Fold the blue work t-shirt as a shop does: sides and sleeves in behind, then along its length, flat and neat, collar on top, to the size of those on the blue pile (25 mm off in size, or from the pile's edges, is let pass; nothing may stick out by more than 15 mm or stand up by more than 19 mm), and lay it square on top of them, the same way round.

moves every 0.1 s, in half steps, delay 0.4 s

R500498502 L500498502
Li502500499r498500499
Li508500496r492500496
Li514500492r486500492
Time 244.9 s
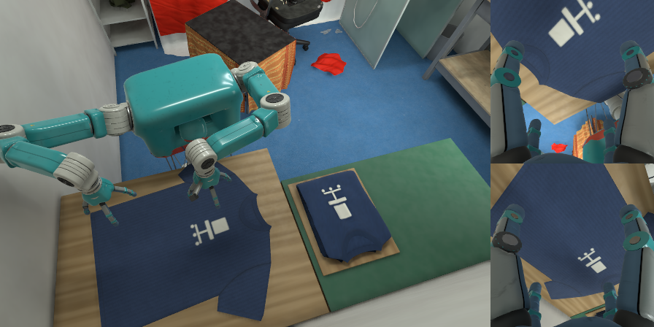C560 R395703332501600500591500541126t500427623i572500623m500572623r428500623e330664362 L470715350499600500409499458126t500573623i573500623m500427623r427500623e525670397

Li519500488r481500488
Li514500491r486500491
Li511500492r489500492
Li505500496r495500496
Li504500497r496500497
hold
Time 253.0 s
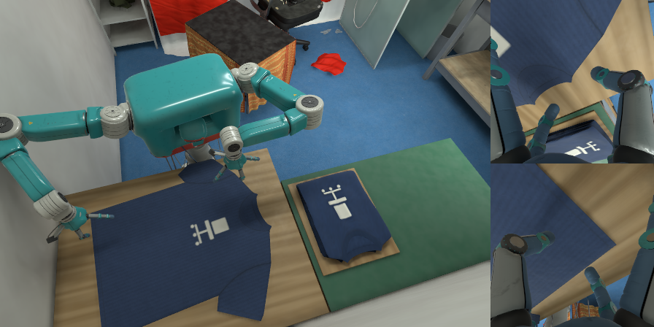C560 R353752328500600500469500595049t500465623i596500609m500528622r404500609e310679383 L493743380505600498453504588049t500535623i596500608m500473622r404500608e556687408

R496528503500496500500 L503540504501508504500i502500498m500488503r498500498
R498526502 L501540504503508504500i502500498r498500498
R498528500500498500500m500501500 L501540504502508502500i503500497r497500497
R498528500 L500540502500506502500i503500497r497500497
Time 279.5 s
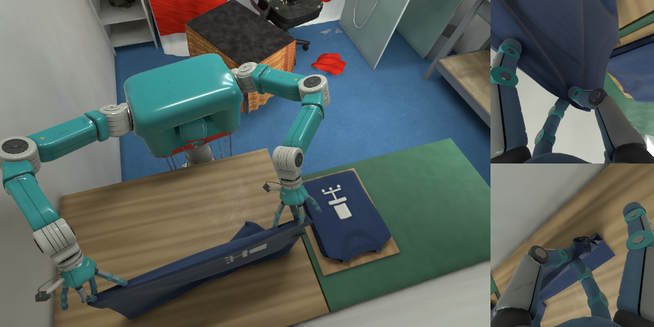C560 R397709266521582446471558576000t500492621i575500622m500504619r416500618e340666352 L542709321521581446472558576001t500502622i575500622m500488624r425500622e558670417

R494456515 L494456515498500500500
R492452517 L495454519
R493448519 L493450521498498498500
R491448522498502498500 L491448522
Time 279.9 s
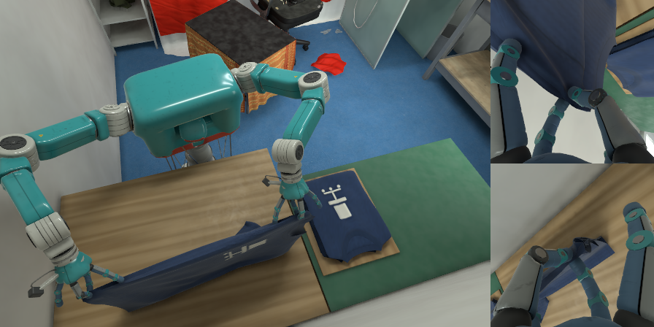C560 R396702268521582446471558577000t500492621i575500622m500504619r416500618e339665353 L541702323521581446472558576001t500502622i575500622m500488624r425500622e558667418

R491448524 L491448522
R489450524 L492450526
R491450524 L492450526498500498500
R492452526 L490452526e497476523
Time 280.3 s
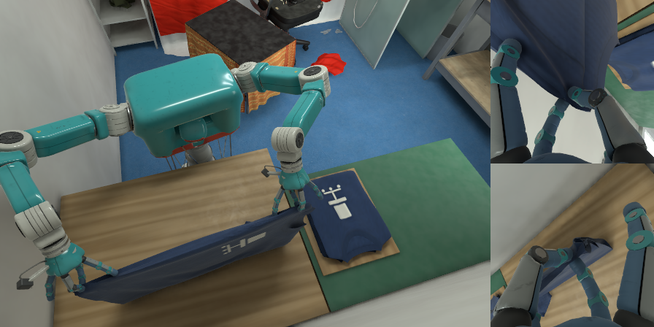C560 R395693271521581445471558576000t500492621i575500622m500504619r416500618e338663355 L540692326521581445471559575001t500502622i575500622m500488624r425500622e558663421

R490454526498500500500e492486517 L490454528
R488456528 L490458528
R488458528 L490458528498500500500
R490462528 L490460530
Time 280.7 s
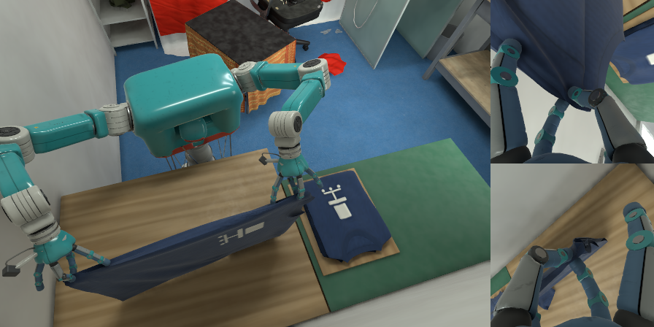C560 R393682276521581445472559576000t500492621i575500622m500504619r416500618e336661358 L538682331522580444472560575001t500502622i575500622m500488624r425500622e557658424

R490462528498500498500 L488464530
R488464530 L488464530498500498500
R486466530 L489466532
R489468532 L489470532
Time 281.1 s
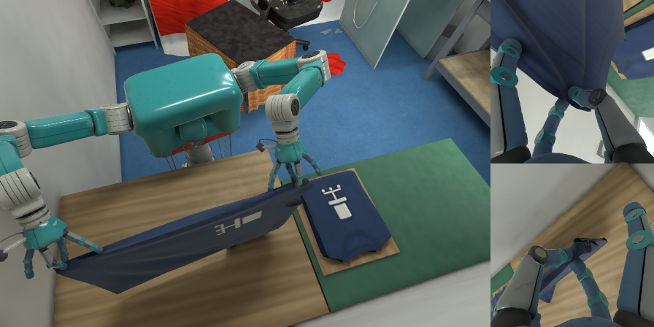C560 R391673282521580444472560575000t500492621i575500622m500504619r416500618e334658361 L536673337522580443472561574001t500502622i575500622m500488624r425500622e556653428

R489472532 L488472530
R489474532498500500500 L489474532
R489476532 L487476534498500498500
R489476534 L489478534
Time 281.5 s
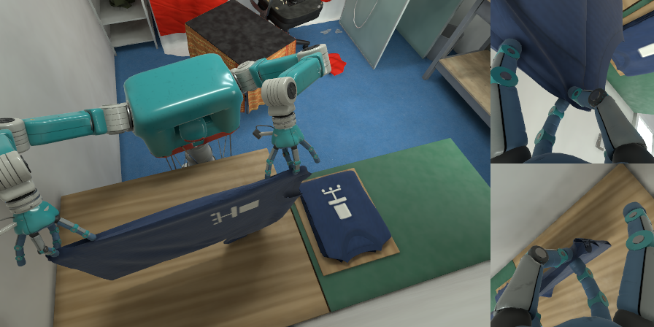C560 R388666288521579443472561574000t500492621i575500622m500504619r416500618e332658364 L533666343522579442472562574001t500502622i575500622m500488624r425500622e556650432

R487478534498500498500 L489480534
R485480535 L487480536498500500500
R485480537498500498500 L484480539
R486480541 L484480541498500498500
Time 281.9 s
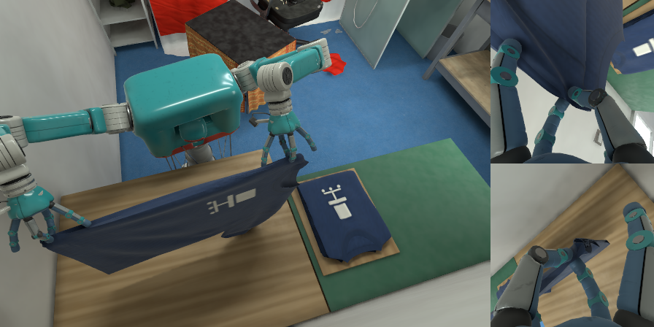C560 R386660295521579442472561574000t500492621i575500622m500504619r416500618e330658367 L531661350522578442472562573001t500502622i575500622m500488624r425500622e556648435

R484482541498500500500 L486480541
R484482541 L484482541498500498500e500488528
R484482543498500498500 L484482543
R483482545 L485484547498500500500
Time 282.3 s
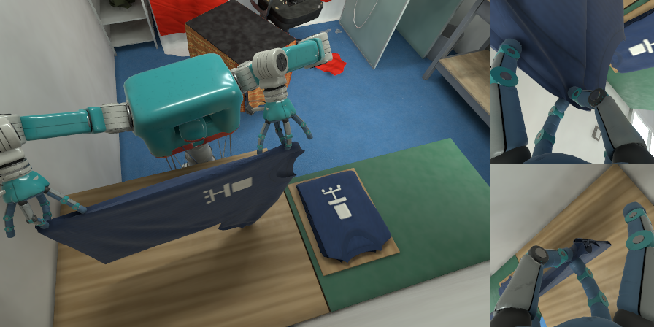C560 R383656302522578441473563573000t500492621i575500622m500504619r416500618e326659370 L528657357522577441473563572001t500502622i575500622m500488624r425500622e557646440

R483482545498500498500 L483484547498500500500
R485484547 L483486547498500498500
R483486547496500501500 L483486547498500498500
R481488547 L483486547
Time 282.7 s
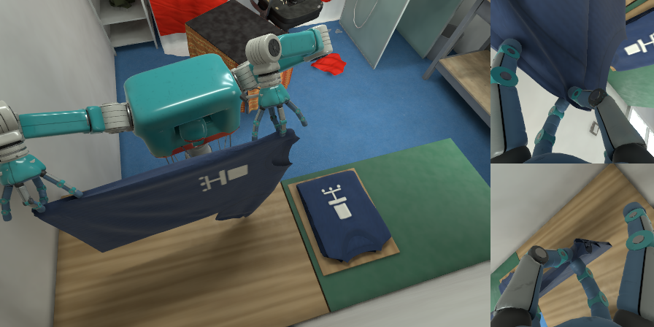C560 R380653311522577440473564572000t500492621i575500622m500504619r416500618e323661373 L525653366523576439473565571001t500502622i575500622m500488624r425500622e557644445

R483488547 L483488547498500500500
R484490545498498498500 L484492545
R484492541 L486492541498500498500
R486492539 L485492537e497492523
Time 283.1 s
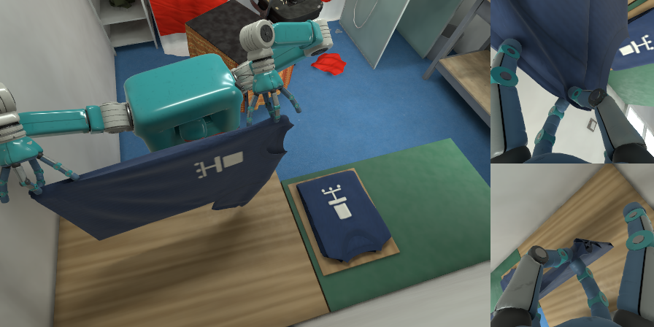C560 R376650321523575438474566571000t500492621i575500622m500504619r416500618e320663376 L521651376524575438474566570001t500502622i575500622m500488624r425500622e558643451

R487494534 L487494534
R488494530498500500500 L489496532
R490496528 L490498528498498500500
R491496524 L491496524
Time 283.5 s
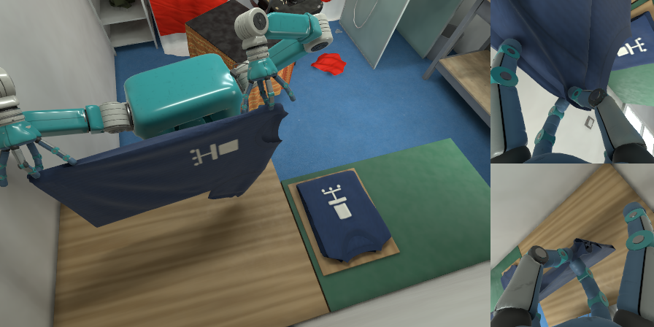C560 R373648331524574437474567569000t500492621i575500622m500504619r416500618e317666378 L517649386524574437474568569001t500502622i575500622m500488624r425500622e558642455

R491496522 L493496521
R492496517500500498500 L494498517
R496496513 L496498515
R497498509 L496496511
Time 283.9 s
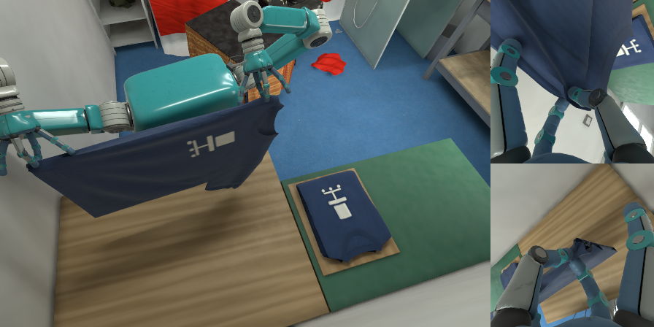C560 R370648338524574437474568569000t500492621i575500622m500504619r416500618e316667380 L515649392524573436474568568001t500502622i575500622m500488624r425500622e558640459

R497498507
hold
hold
L500498502
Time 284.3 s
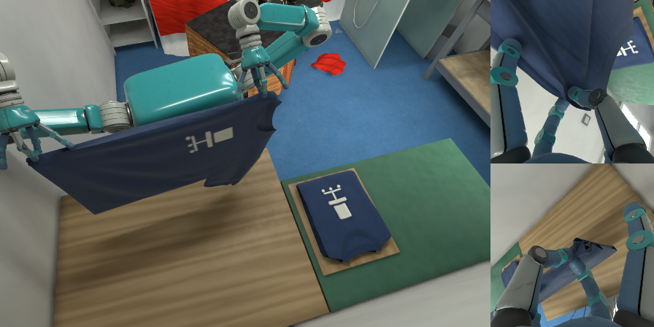C560 R369648341524573437474568569000t500492621i575500622m500504619r416500618e315668380 L513648396525573436474568568001t500502622i575500622m500488624r425500622e558640460

hold
hold
hold
hold
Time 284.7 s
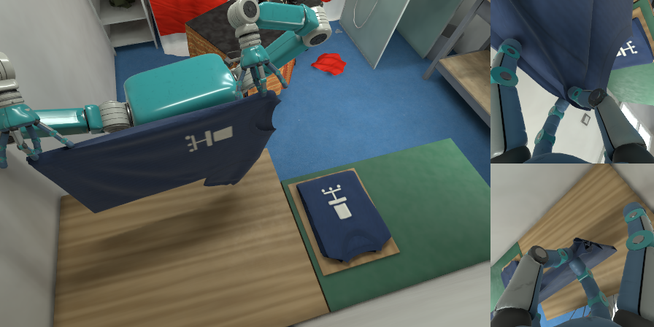C560 R368648342524573437474568569000t500492621i575500622m500504619r416500618e315668380 L513648397525573436474568568001t500502622i575500622m500488624r425500622e558640461

hold
hold
hold
hold
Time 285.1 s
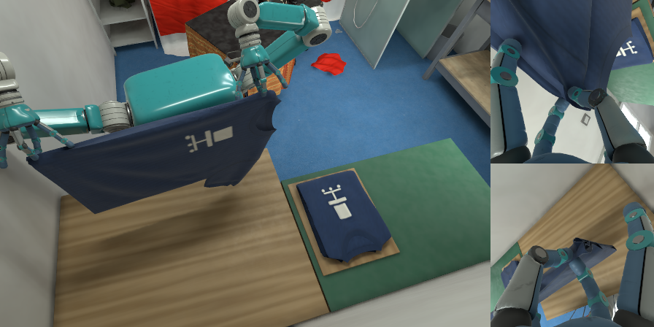C560 R368648342524573437474568569000t500492621i575500622m500504619r416500618e315668380 L513648397525573436474568568001t500502622i575500622m500488624r425500622e558640461

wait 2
R500498500 L500498500
R500500498 L500500500
R501502496 L501502496
R501506496 L503504493
R503510491 L505508491
R502512490 L506512489
R504514487 L506514487502502500500
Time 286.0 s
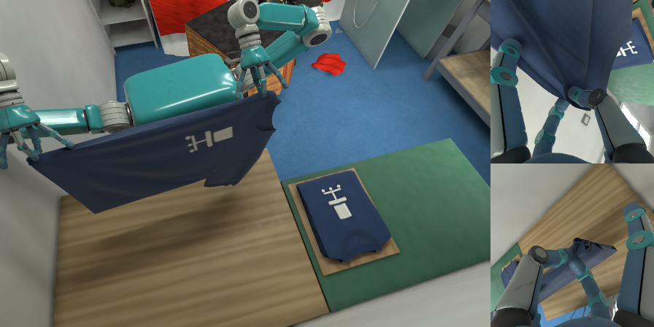C560 R369648341524573437474568569000t500492621i575500622m500504619r416500618e315668380 L513649396525573436474568568001t500502622i575500622m500488624r425500622e558640461

R504516485500500502500 L508516485
R505520481 L509518482
R507522479 L509520480502500502500
R507520477502500500500 L509520476
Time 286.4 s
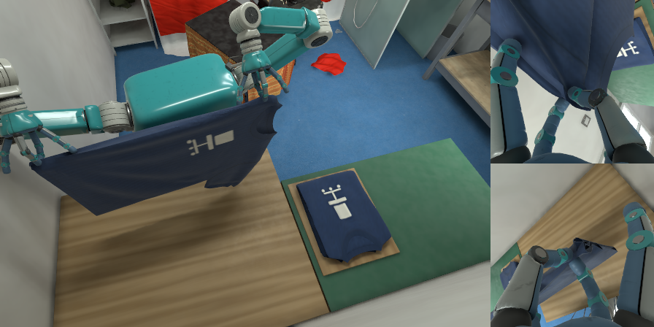C560 R370651339524574437474568569000t500492621i575500622m500504619r416500618e314670381 L514652393524573436474568569001t500502622i575500622m500488624r425500622e559642459

R509518476 L510518474502500500500
R510518474 L510516474502500500500e503504493
R508516474502500502500 L510516474
R508516474 L510514474502500500500
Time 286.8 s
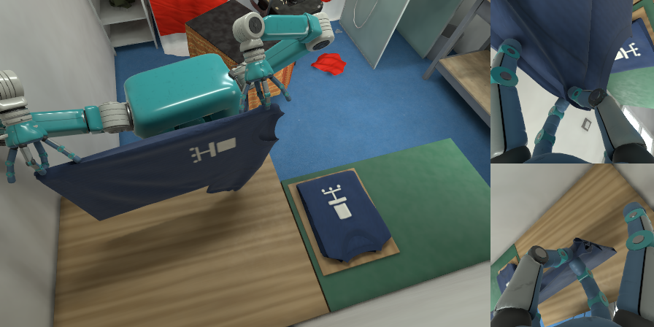C560 R371656335523574437473567569000t500492621i575500622m500504619r416500618e313671381 L516656389523574437474567569001t500502622i575500622m500488624r425500622e560643458

R510516472 L510516474
R510516472502500500500 L510516474502500502500
R508516474 L510516474
R509516476 L511518476
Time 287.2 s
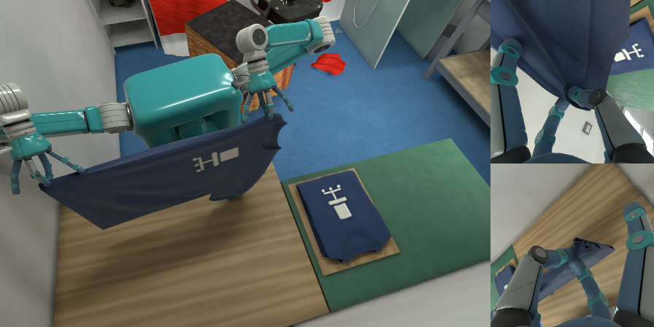C560 R373660329523575439473566570000t500492621i575500622m500504619r416500618e313672380 L518660383524575438474566570001t500502622i575500622m500488624r425500622e561644456

R509518476500500502500 L509518476502500500500
R507520477502500502500 L509520478
R507520477 L509520476
R509522478 L509520478500500502500
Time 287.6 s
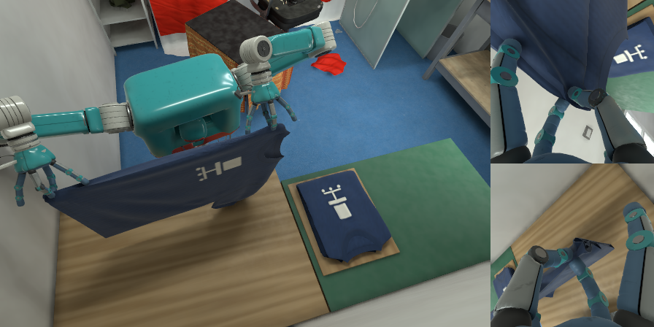C560 R375664323523576439473565571000t500492621i575500622m500504619r416500618e314671379 L521664377523576439473565571001t500502622i575500622m500488624r425500622e562646452

R509522478500500502500 L509520478502500502500
R507522477502500502500 L509522478
R507520477 L509522478502500500500
R507520479 L509520478
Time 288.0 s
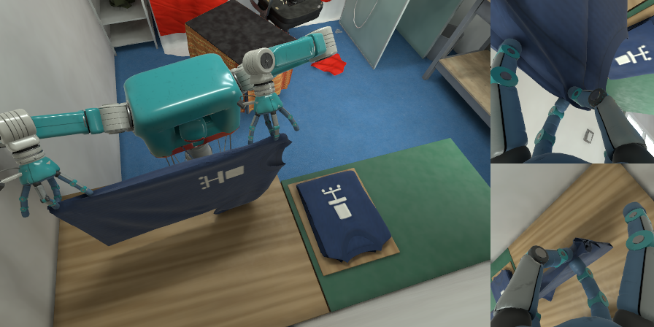C560 R377669317523577440473564572000t500492621i575500622m500504619r416500618e315671378 L523669372523577440473564572001t500502622i575500622m500488624r425500622e563648449

R507520479 L509520478e501506492
R507522479502502500500 L509520478502500502500e501506492
R509522476 L509520478e502508488
R509520476502500502500 L509522478
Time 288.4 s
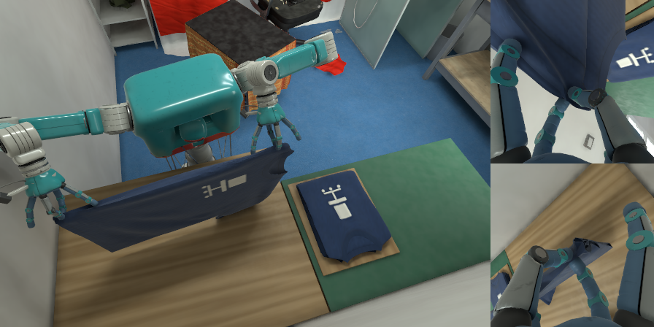C560 R380675312522578441472563573000t500492621i575500622m500504619r416500618e315671377 L525675366522578442473562573001t500502622i575500622m500488624r425500622e564651446

R507520479 L509522478
R507522479 L509520478502500500500
R507522477500500500500 L509520478
R507520477 L509520476
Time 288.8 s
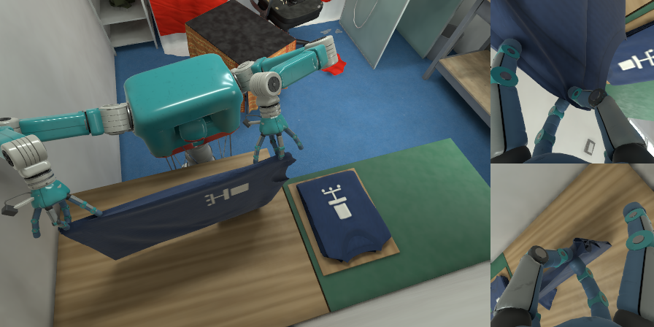C560 R382680306521579442473561574000t500492621i575500622m500504619r416500618e317671375 L527680361522579443472561574001t500502622i575500622m500488624r425500622e564652443

R507520479502500500500 L509522478500500502500
R507520479502500502500 L507522479502500502500
R509520478 L509520478
R507522477 L509520478
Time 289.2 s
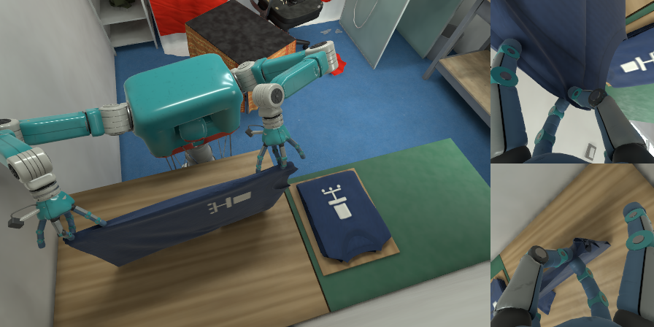C560 R383686301521580443472561574000t500492621i575500622m500504619r416500618e318670373 L529685356522580443472561575001t500502622i575500622m500488624r425500622e564655440

R507520477500500500500 L509520478502500500500
R507520479502500500500 L509520478
R507520479 L509520478
R509520478 L509520478500500500500
